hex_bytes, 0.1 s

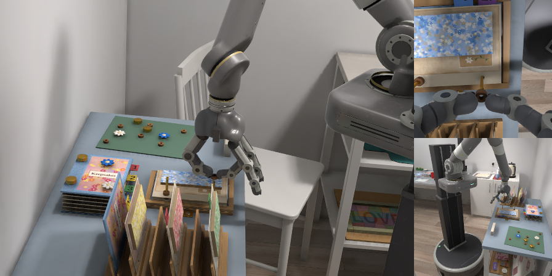R 78 776 1353, 0 100 0, 99 0 -15, 8, tips 0 -18 158, 30 101 174, 0 13 160, -30 100 174. Base. Camera 866, 3 45 89, 100 -7 0

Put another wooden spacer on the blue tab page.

80080283B800800800FFF800800800800800800800800800800800800800800800
